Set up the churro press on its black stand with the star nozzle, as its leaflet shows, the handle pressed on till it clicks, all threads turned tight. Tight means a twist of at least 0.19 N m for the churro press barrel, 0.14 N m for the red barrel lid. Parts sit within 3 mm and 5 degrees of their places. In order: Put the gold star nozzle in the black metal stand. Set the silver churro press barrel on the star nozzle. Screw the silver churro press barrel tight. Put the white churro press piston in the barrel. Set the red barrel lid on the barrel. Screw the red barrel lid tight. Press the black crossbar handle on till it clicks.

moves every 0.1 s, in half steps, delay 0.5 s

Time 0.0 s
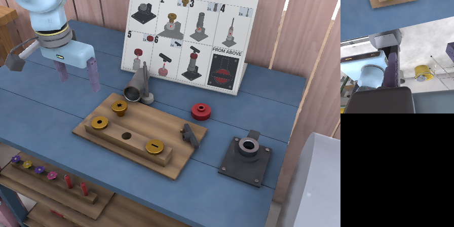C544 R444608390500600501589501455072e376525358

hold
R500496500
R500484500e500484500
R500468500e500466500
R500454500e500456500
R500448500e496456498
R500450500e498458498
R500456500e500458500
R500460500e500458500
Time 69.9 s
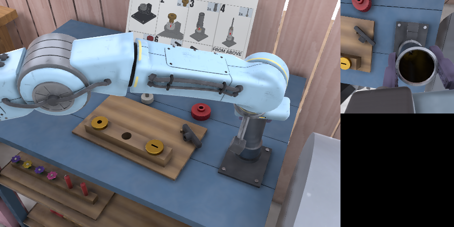C544 R543629381511587549598500478047e458573347

R518500507498582500500
R516502505498578500500
R516500501498578500500
R518500499498580500500
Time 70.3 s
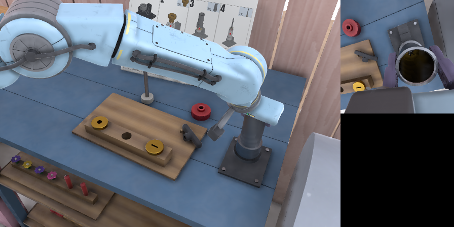C544 R545629383532586539578500437047e453560353

R520500497498582498500
R514498495498572498500
R510498497498558498500
R508500497496554498500
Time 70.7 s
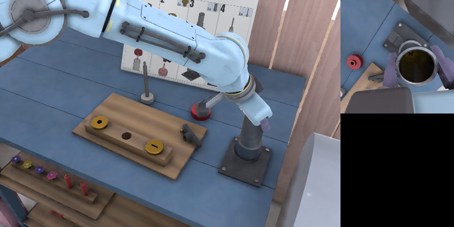C544 R549629383548587512523501403048e448559373

R508500497496552498500
R506500498496544498512
R500500506498512498500
R495500512498480500500
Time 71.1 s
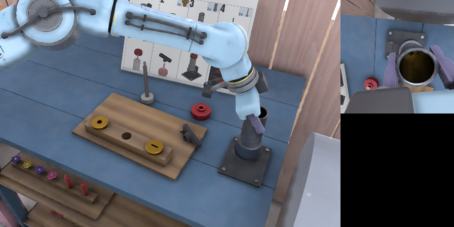C544 R552629382548587491480501402048e448569382

R491498511498454502500
R487500511500438502500e477432508
R483502513500430500500
R479500509500426500500
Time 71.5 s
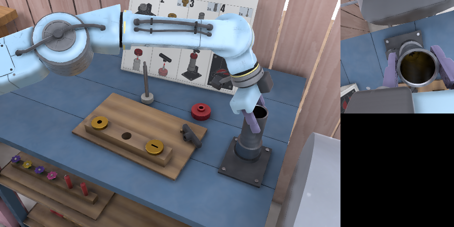C544 R554629382544587477452501412058e451581381

R480500505500424500500
R480500501500422500500
R480500499500424500500
R480498495500422502500
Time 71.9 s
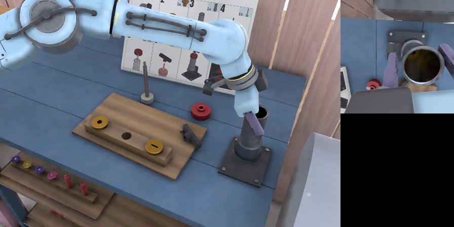C544 R551629385550587497493500400060e447567383

R481498491500418502500
R481500487502414502500
R485500485502424502500
R491500485500442500500
